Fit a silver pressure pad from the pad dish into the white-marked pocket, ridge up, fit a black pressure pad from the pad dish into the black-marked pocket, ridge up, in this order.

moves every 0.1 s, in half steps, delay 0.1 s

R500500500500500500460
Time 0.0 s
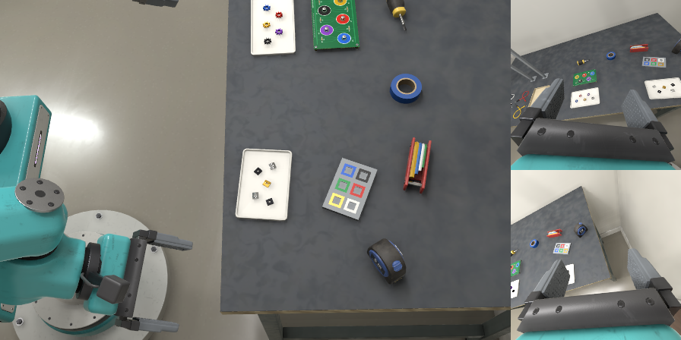C564 R458672290585553495485516402094 L452662420592539504486542410094

R501508510500498503460
R505518526500496506460
R511532543498494510460
R515544558497492514466
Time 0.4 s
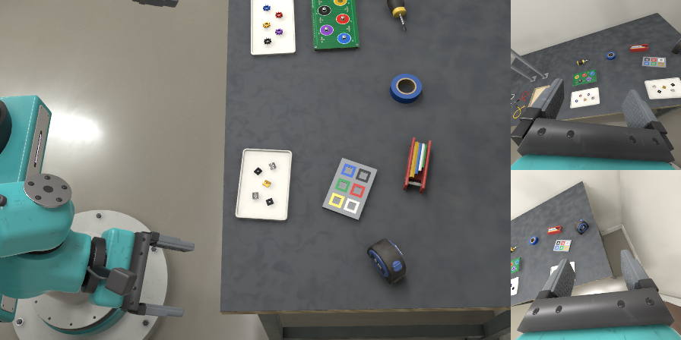C564 R458675293583555497486515402070 L452662420592539504486542410094

R517556572495490518500
R517560578497490520500
R519562579497488520500
R519562579495488518500
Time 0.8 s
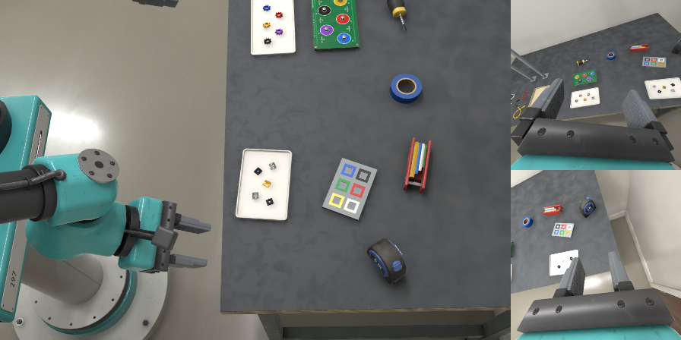C564 R461686307576565500490511401041 L452662420592539504486542410094

R519564577495488518500
R520564578497488520500
R520566578495488521500
R520568575494488520500
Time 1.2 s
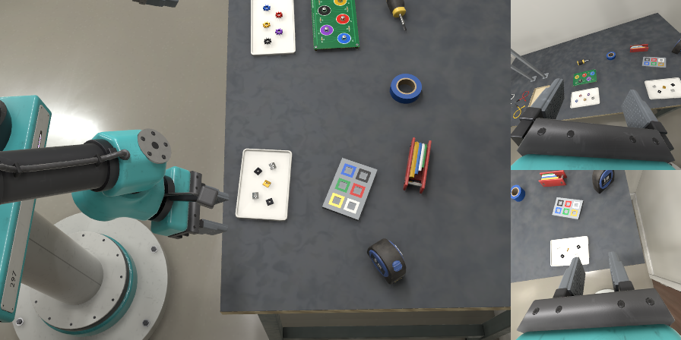C564 R466702326564577504499506400041 L452662420592539504486542410094

R524572574494488520500
R524572571494488520500
R523566561496488515500
R525564551496490513500
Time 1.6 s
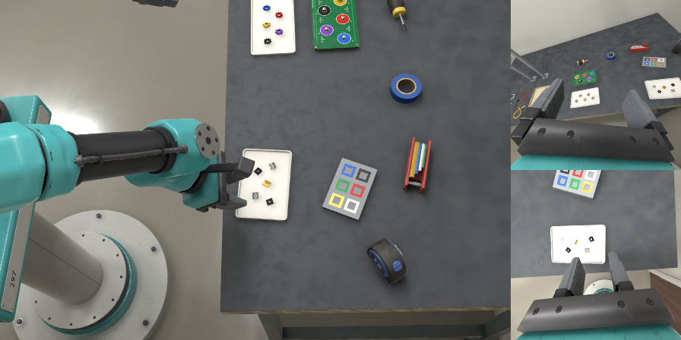C564 R471715340553585505506502400041 L452662420592539504486542410094

R521550533497494508500
R515534516
R508520506
hold
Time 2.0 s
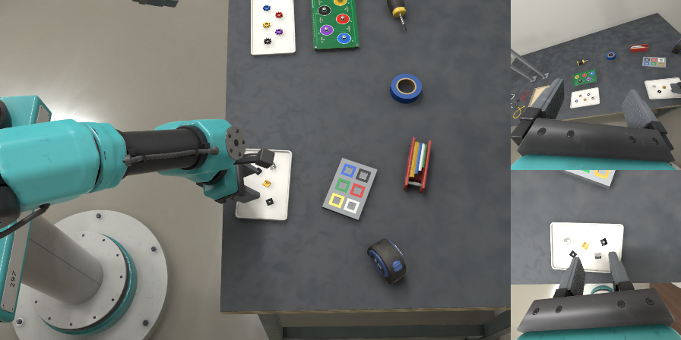C564 R475727349547588505511500401041 L452662420592539504486542410094

hold
hold
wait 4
R508506500500502500480
R517516500500506500500
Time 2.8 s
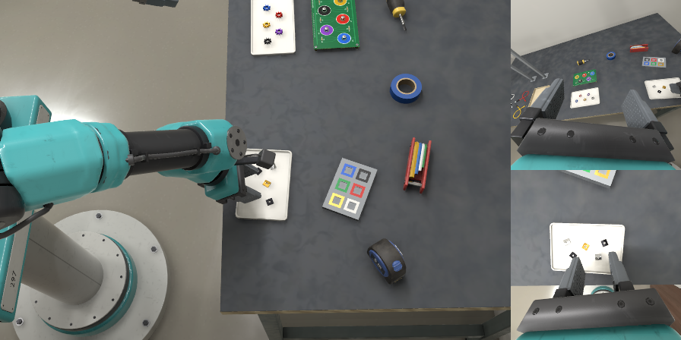C564 R475727349547588505511500401041 L452662420592539504486542410094

R521526499499508501500
R521530499500510500500
R513528499
R507522499500504500500
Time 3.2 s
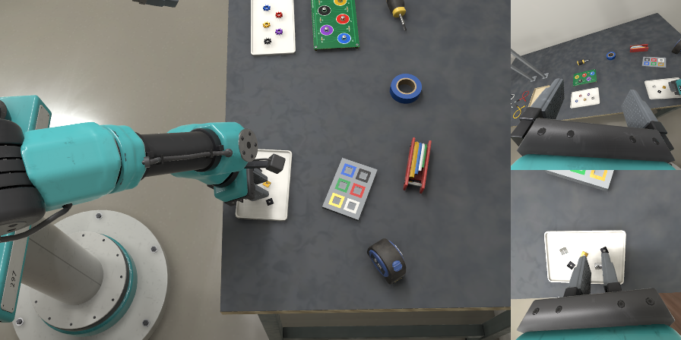C564 R479732349547588502505500400021 L452662420592539504486542410094

R501516499
R500512500
hold
hold
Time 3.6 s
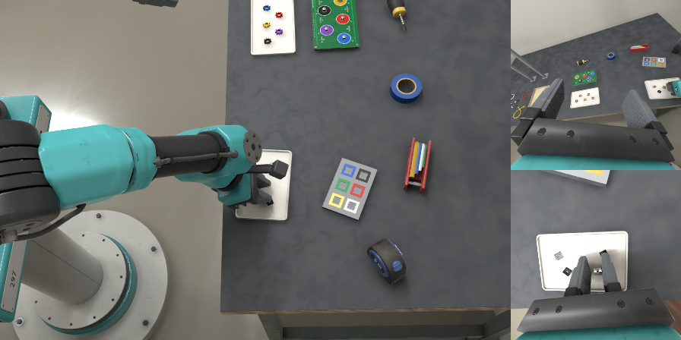C564 R480736348547588501503500400021 L452662420592539504486542410094

R500500500500500500480
hold
hold
hold
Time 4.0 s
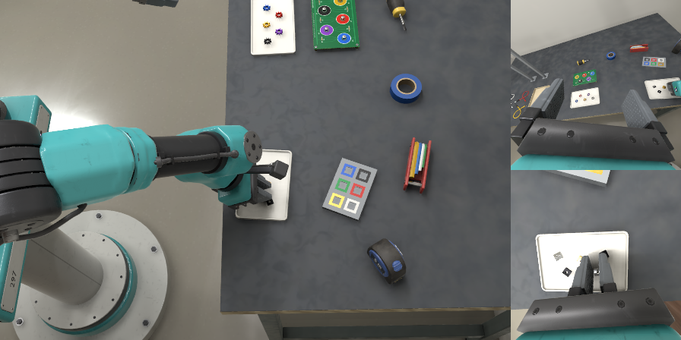C564 R480737348547588501503500400013 L452662420592539504486542410094

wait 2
R500494500
R503486500
R514472497500506500500
R533462493500514500500
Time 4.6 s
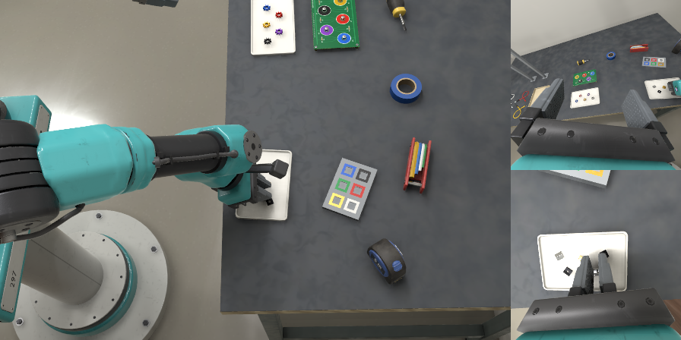C564 R480736348547588501503500400012 L452662420592539504486542410094

R561464488500520500500
R587472483500524500500
R598484480500526500500
R605490479501528499500
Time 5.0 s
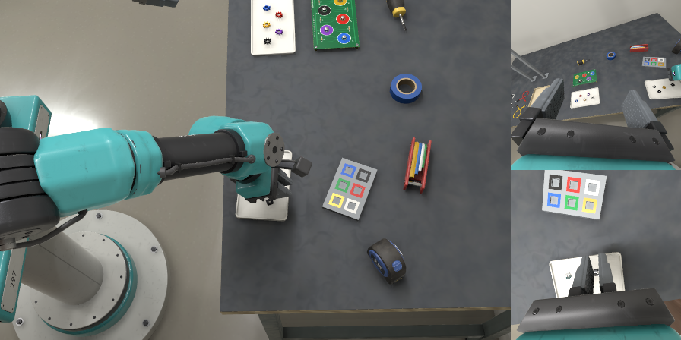C564 R493728346546588495489500401012 L452662420592539504486542410094

R606502480501528499500
R604508480499526499500
R587518483499524499500
R568522487500520497500
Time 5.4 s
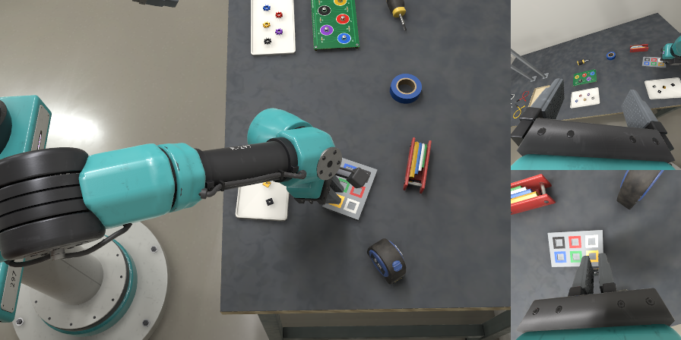C564 R516728342544589485469500405012 L452662420592539504486542410094

R543524492500512497500
R523522498
R508514500
R503506500
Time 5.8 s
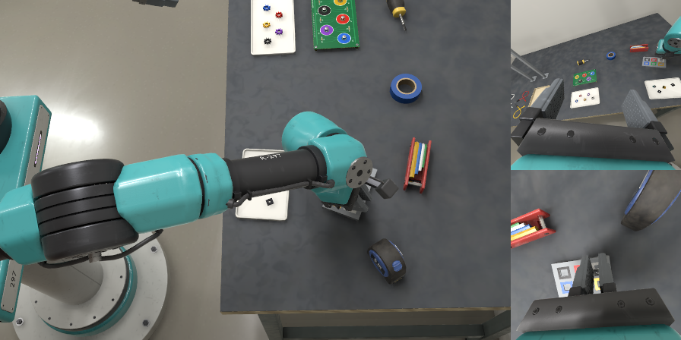C564 R526732340543588481460500409012 L452662420592539504486542410094

hold
hold
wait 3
R499506499
R497512497
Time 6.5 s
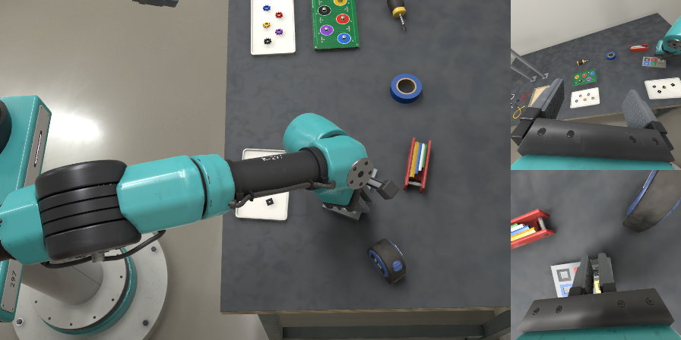C564 R527733340543588481460500408012 L452662420592539504486542410094

R497512497
R499508499
R500506500
R500506500
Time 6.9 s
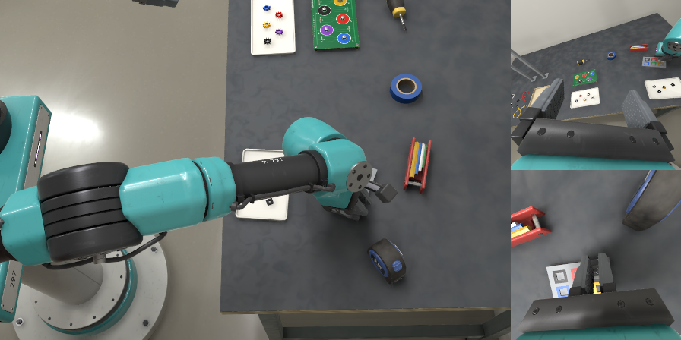C564 R526736339543588481460500408012 L452662420592539504486542410094

hold
hold
hold
R500502500500502500510
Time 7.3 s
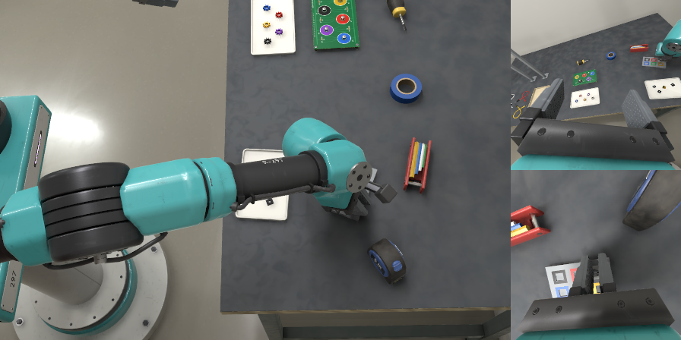C564 R526736339543588481460500408012 L452662420592539504486542410094

R500502500500502500506
hold
hold
hold
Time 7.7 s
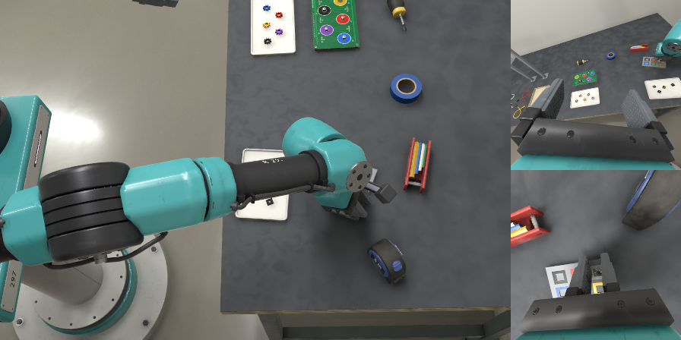C564 R526736339543588481459500409019 L452662420592539504486542410094

hold
R500496500
R499488501500502500522
R490472501500510500500
R477460502500522500500
R452458505500536500500
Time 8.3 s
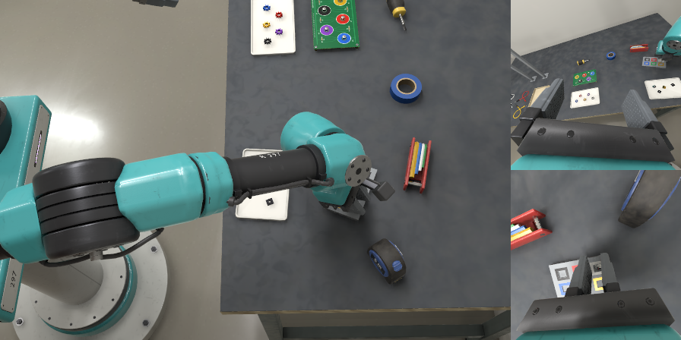C564 R524732340542588478454500411018 L452662420592539504486542410094

R428466509501544501500
R412474513501548501500
R405486514499550501500
R402494517499550501500
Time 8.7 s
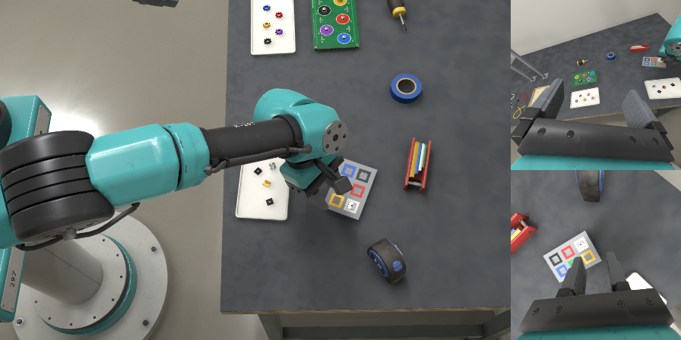C564 R508725342533588467428501431039 L452662420592539504486542410094

R402502517500550503500
R413508514500546503500
R425512512500538500500
R449514508500524500500
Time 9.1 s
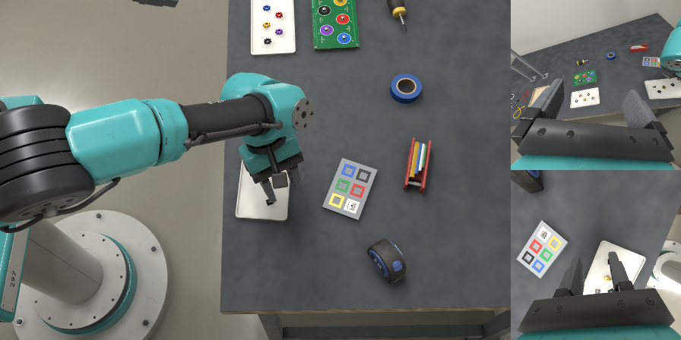C564 R489725345519588457408500460041 L452662420592539504486542410094

R469514505
R486510503500502503500
hold
hold
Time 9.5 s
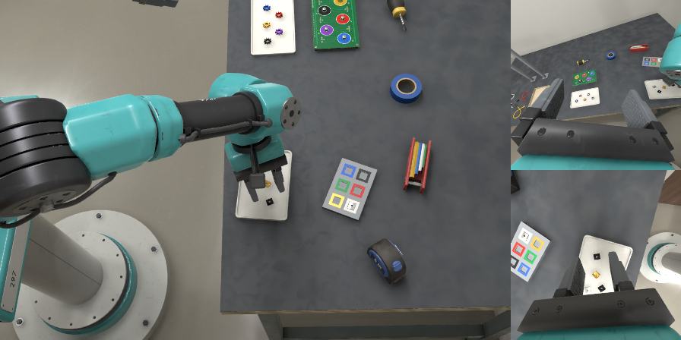C564 R483728346516588456406500467041 L452662420592539504486542410094

hold
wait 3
R504506493500502500480
R507514485
R507524479
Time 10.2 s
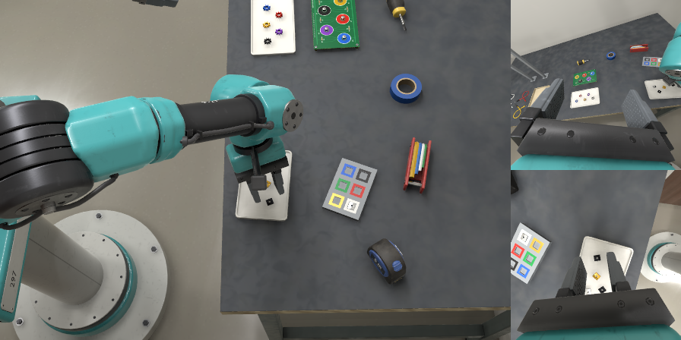C564 R483729345515588456405500468031 L452662420592539504486542410094

R507530479
R506528486
R503520494
R501516499
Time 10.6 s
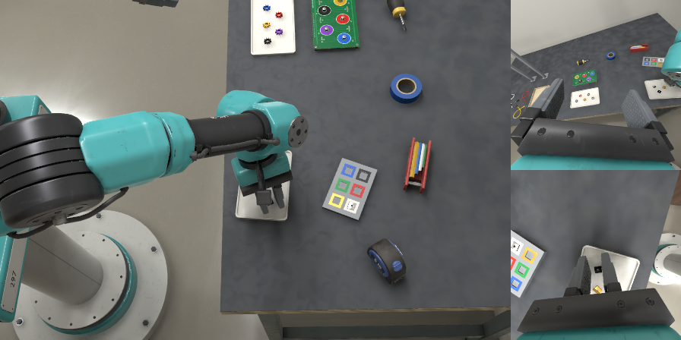C564 R485734341515588456405500468021 L452662420592539504486542410094

R500512500
R500506500
hold
R500500500500500500480
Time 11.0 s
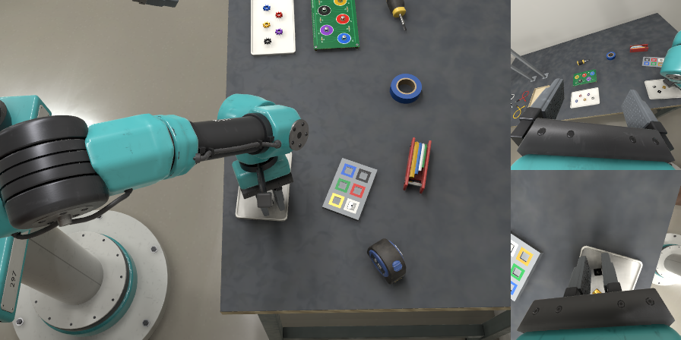C564 R485736341515588456405500468021 L452662420592539504486542410094

hold
hold
hold
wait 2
R500494500
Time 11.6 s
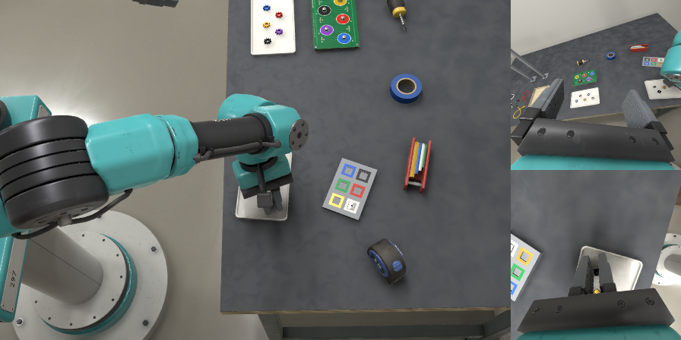C564 R485736341515588456405500468012 L452662420592539504486542410094

R503486500
R515474504500488500500
R535464510500476500500
R565464518500464500500
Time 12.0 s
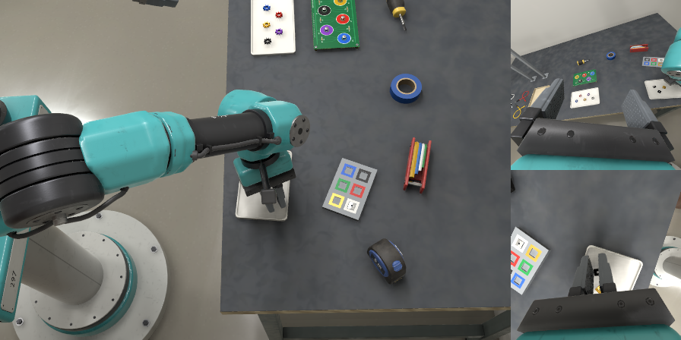C564 R487732342518588457408500462012 L452662420592539504486542410094

R590472524500456500500
R604482530500450497500
R608492531500448497500
R608500531500448497500
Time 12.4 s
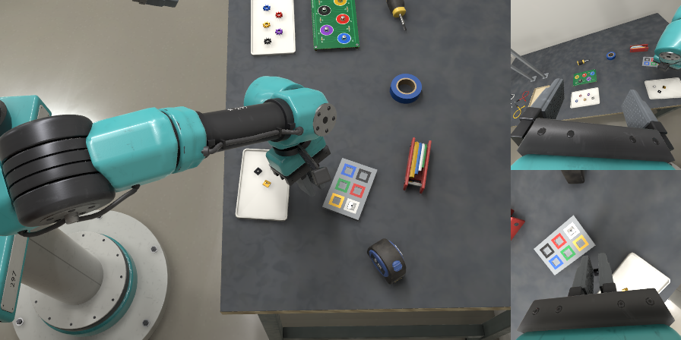C564 R507727347531588465425500433012 L452662420592539504486542410094

R608510531501448499500
R593518527501454499500
R573524521500464497500
R546524513500478497500
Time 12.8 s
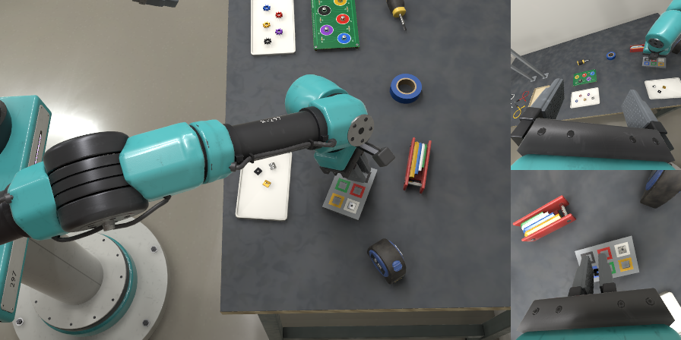C564 R528729354541589478453500412012 L452662420592539504486542410094

R523524506
R508514503
R501508501500498500500
hold
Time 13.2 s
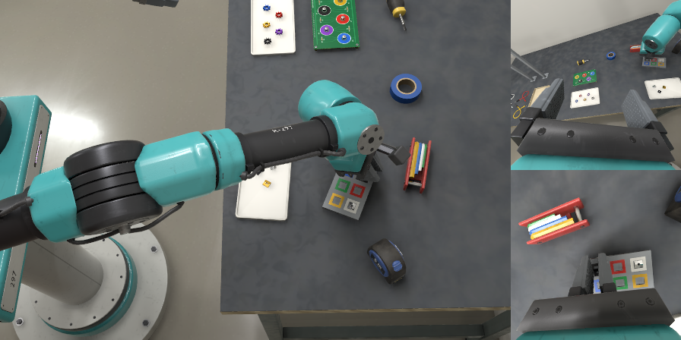C564 R533733355543588481459500409012 L452662420592539504486542410094

hold
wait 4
R501504499
R501510499
R500512500
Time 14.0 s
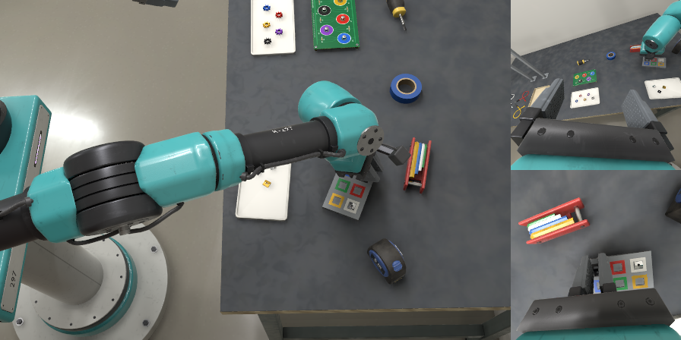C564 R533734355543588481460500409012 L452662420592539504486542410094

R500508500
R500506500
R500506500
hold
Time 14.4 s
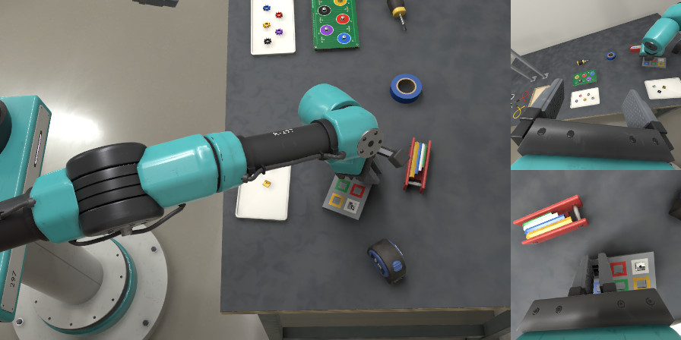C564 R533736355543588481460500409012 L452662420592539504486542410094

hold
hold
R500500500500500500510
R500500500500500500506
hold
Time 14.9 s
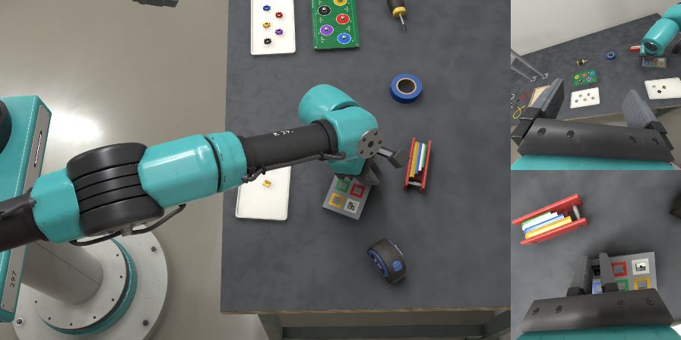C564 R533736355543588481460500409019 L452662420592539504486542410094

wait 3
R500496500
R500486500500500500540
R496470501499500499540
R490454504499500499540
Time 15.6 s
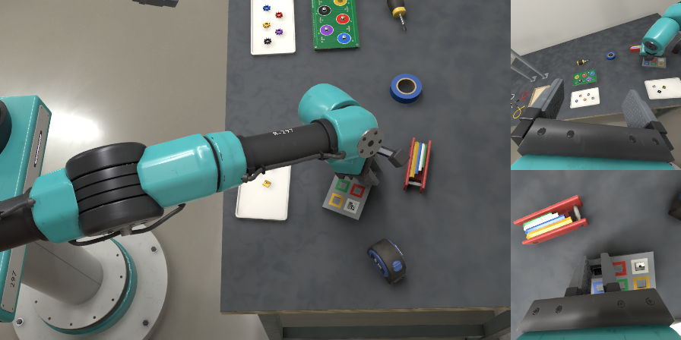C564 R533735355543588481460500409023 L452662420592539504486542410094

R479436510500500497540
R464428515499500496540
R453424520496502496540
R449434525497502497535
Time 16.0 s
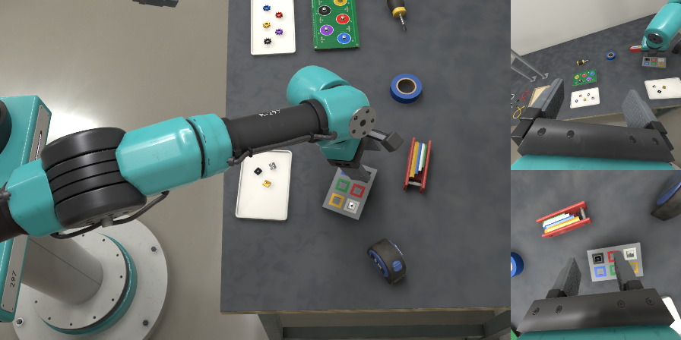C564 R528722357545587480460501408059 L452662420592539504486542410094

R457452519
R474474511
R489490505500500500500
hold
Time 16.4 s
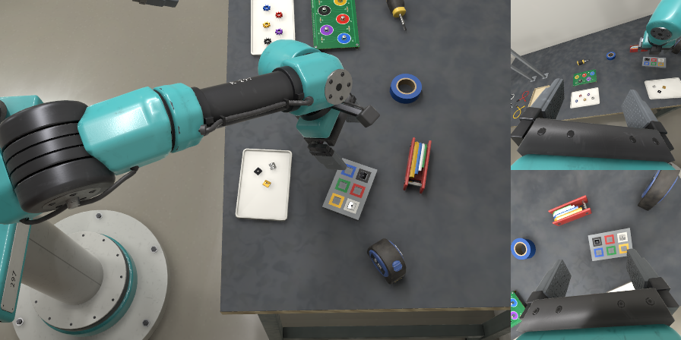C564 R520711361547586479459500409094 L452662420592539504486542410094

hold
hold
hold
hold
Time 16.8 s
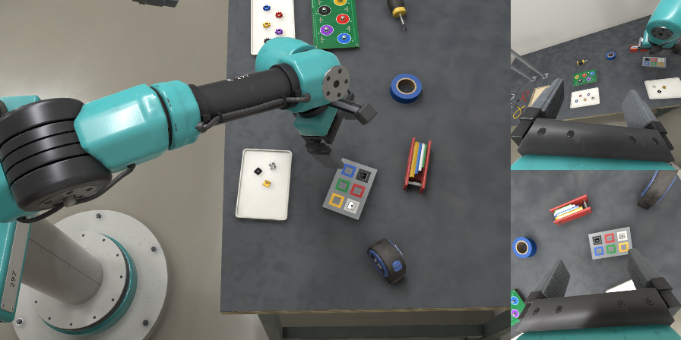C564 R519711361547586479459500409094 L452662420592539504486542410094

hold
hold
hold
hold
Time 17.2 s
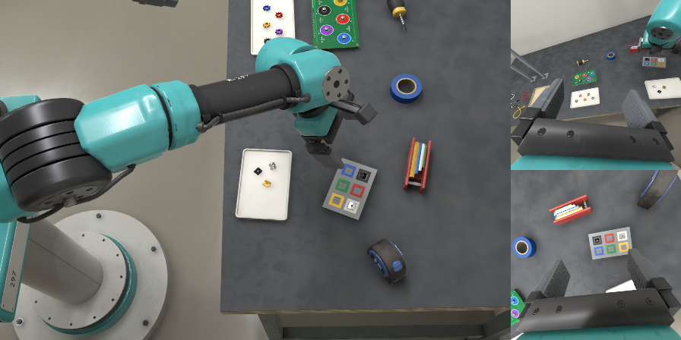C564 R519711361547586479459500409094 L452662420592539504486542410094

done
